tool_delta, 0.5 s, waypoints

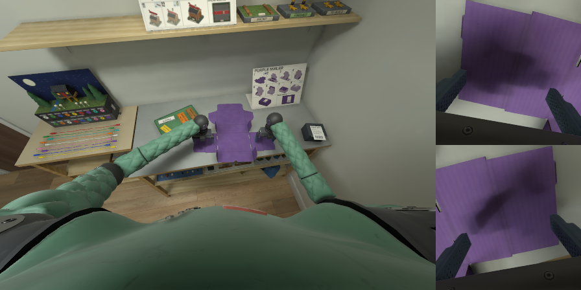R 323 849 544, 0 100 0, 100 0 4, 110. L -97 848 528, 0 100 0, 100 0 4, 110. Base. Camera 888, 0 86 51, 100 0 0

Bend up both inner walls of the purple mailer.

R515532502500500500500 L514469503500500500500 B500500500
